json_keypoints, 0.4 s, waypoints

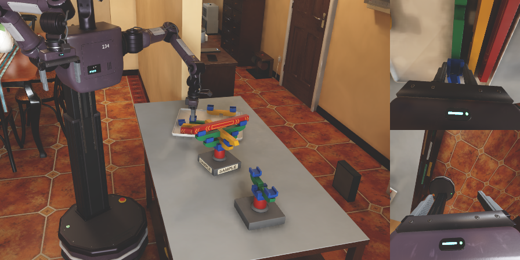R 410 -305 496, 0 0 -100, 0 -100 0, 110. L 246 487 58, -1 -1 -100, 66 -75 0, 37. Base. Camera 1642 -834 977, -64 61 -46, 68 73 2
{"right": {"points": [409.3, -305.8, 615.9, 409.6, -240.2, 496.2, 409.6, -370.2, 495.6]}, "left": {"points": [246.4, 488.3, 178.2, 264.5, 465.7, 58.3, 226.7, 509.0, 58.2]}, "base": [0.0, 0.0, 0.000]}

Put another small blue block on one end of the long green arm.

{"right": {"points": [409.0, -305.9, 616.0, 409.3, -240.3, 496.3, 409.3, -370.3, 495.6]}, "left": {"points": [246.5, 488.1, 178.1, 268.1, 461.4, 58.1, 223.1, 513.0, 58.1]}, "base": [0.1, 0.0, 0.000]}
